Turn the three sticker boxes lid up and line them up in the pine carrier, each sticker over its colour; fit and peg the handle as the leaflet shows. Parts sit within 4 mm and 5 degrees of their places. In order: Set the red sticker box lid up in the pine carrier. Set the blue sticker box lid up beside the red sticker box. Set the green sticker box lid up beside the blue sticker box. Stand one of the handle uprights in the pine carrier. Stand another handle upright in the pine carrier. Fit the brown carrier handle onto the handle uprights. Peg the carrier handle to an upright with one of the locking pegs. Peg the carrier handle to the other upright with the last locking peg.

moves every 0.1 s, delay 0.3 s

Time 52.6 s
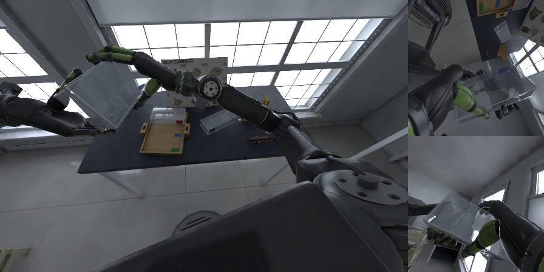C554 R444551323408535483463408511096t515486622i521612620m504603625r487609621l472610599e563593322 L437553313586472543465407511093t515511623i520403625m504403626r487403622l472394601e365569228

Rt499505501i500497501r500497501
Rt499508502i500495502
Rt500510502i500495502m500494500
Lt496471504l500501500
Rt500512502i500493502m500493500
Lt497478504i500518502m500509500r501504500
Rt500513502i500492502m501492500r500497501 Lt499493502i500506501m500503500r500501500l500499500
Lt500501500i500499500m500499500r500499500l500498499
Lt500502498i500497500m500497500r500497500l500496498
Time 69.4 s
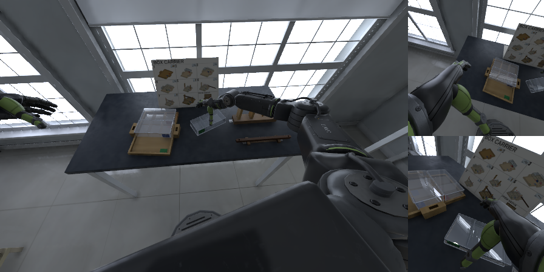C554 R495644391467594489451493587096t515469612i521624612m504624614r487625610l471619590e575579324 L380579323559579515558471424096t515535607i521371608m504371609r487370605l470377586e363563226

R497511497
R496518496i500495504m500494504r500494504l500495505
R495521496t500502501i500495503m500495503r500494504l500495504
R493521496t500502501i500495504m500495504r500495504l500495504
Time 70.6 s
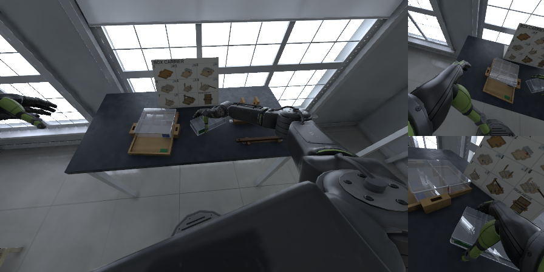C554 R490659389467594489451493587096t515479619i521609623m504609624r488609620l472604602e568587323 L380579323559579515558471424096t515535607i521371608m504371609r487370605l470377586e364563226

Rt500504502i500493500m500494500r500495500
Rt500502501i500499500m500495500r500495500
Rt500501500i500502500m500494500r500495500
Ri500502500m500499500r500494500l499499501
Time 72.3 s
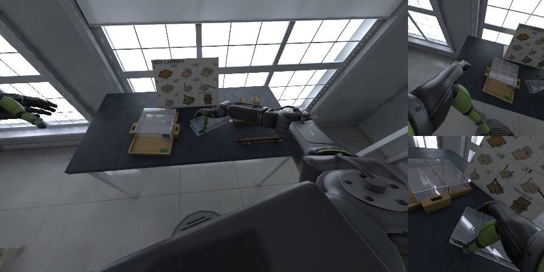C554 R490658389468594488451494587092t516492624i520599626m503598626r487598621l472604602e568587323 L381579324560578516558470424096t515535607i521371608m504371609r487370605l470377586e364563226

R493459493493504509500e510487501 L520493504504498490500
R490459490491505511500e509490500 L519492504504497490500
R489459489489505512500e508491500 L519492504504497489500
R488460488489506513500 L519492504504497490500
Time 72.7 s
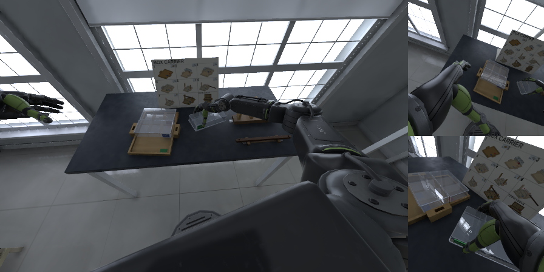C554 R489645388463592486453494588092t516491624i520599625m504598626r487598622l472604602e573581324 L388576325569569521556466425096t515535607i521371608m504371609r487370605l470377586e364564226

R489459489489506513500t497532503r501492501 L519493504503497490500
R489460488489506513500 L520492503503498490500
R489461488489506512500 L520492504504498490500
R488460488489505513500 L520492504504497490500
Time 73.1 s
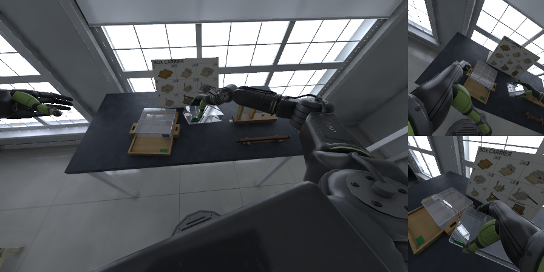C554 R483628383446581477461500592092t516491624i520599625m504598626r487598622l472604602e577577324 L396572328577557528554463425096t515535607i521371608m504371609r487370605l470377586e364566225

R488460488489505513500e504492500 L519493504504497489500
R488461488489506513500e503491501 L519493504504498489500
R488461488489506513500e502493501 L520493503504498490500
R488461487489506513500e501495501 L520492503503497490500
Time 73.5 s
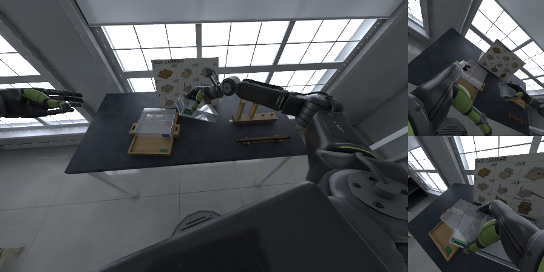C554 R477611378429564470469509594092t514491624i520599626m504598626r488599622l472604602e580574323 L405569330584543533551458425096t515535607i521371608m504371609r487370605l470377586e365568226

R488460487489506513500e501494501 L520492504503497490500
R488461487489506512500t500532503e500491502 L519493504504498490500
R488461487489506513500 L519493504504498490500
R487462487489506513500 L520492504504497490500
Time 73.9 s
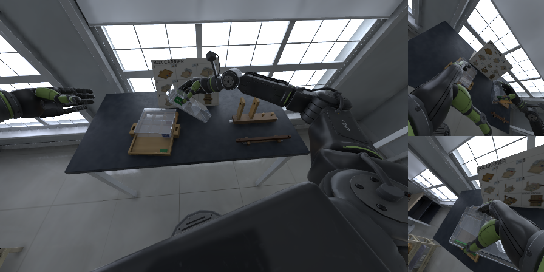C554 R471593373416544468474519595092t514491624i520599626m504598626r488599622l472604602e582571323 L413565333588528538547455424096t515535607i521371608m504371609r487370605l470377586e365570226

R487461487489506513500 L520492504504497490500
R487461486489506513500 L520493504504497490500
R487461486489506513500t501532503 L520494504503497490500
R486461486489506513500 L521493504503498490500
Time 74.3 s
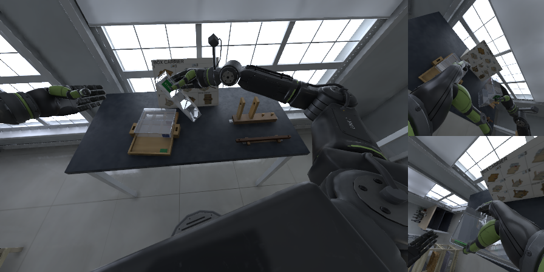C554 R465576368407522471478530593092t514491624i521598626m504598626r488599622l472604602e583568323 L421562335590512543543452423096t515535607i521371608m504371609r487370605l470377586e366573228

R486461486489506513500 L521492504504498490500
R487461486488506513500 L520493504504497490500e506511511
R487462487488506513500 L519493504503497490500
R489468489491505511500 L517493503503498492500
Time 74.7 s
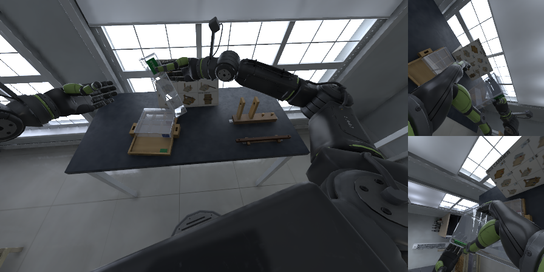C554 R459559363402499478480540589092t514491624i521598626m504598626r488598622l472604602e580568325 L430559338588496546539450423096t515535607i521371608m504371609r487370605l470377586e368577232

R492477491493503509500 L513495502502498494500
R497486495496502505500 L507497500501499497500
Rt502531504m500487500
hold
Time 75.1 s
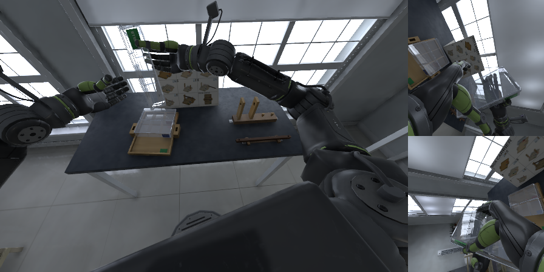C554 R453543358403479488479550584092t514491624i521598626m504598626r488598622l472604602e572572327 L437556340585482549534449421096t515535607i521371608m504371609r487370605l470377586e371583237

hold
L501499499
hold
hold
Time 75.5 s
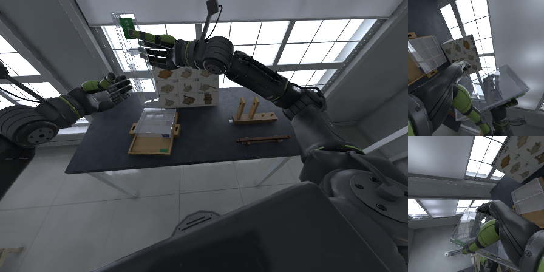C554 R452539357404474490478552582093t515490624i521598626m504598626r488598622l472604602e570573328 L439555340584479550534449421096t515535607i521371608m504371609r487370605l470377586e372584238

Rt500532504i500482502m500488500
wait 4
Rt499531504r500492501 L501499498
hold
hold
hold
L505496501499498501500t500499501i500501501m500501501r500502502l500500501
L511492504498497503500t500494504i500504502m500503501
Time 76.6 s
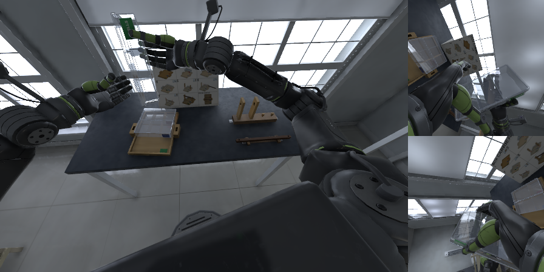C554 R452540357404474490478552582093t515490624i521598626m504598626r487598622l472604602e570573328 L439555340584479550534449421096t515535607i521371608m504371609r487370605l470377586e372584238

L517491508498498503500t500498502i500501501m500501501
L520493510499499502500t500492506i500505503m500503502
L518495509t499500500i500499500m500500501
L513496506t500494504i500504502m500503501
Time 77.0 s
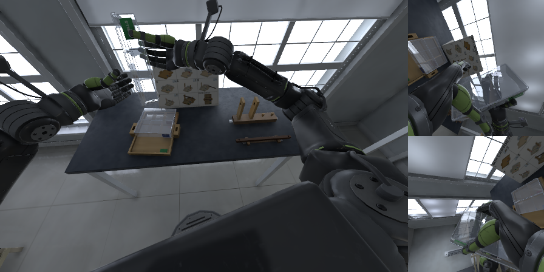C554 R452540357404474490478552582093t515490624i521598626m504598626r487598622l472604602e570573328 L442554342583482552537448423096t515532609i521374609m504373610r487372607l470377586e373585241

L507497503t500504497i500498499m500499499
hold
hold
Lm500499500
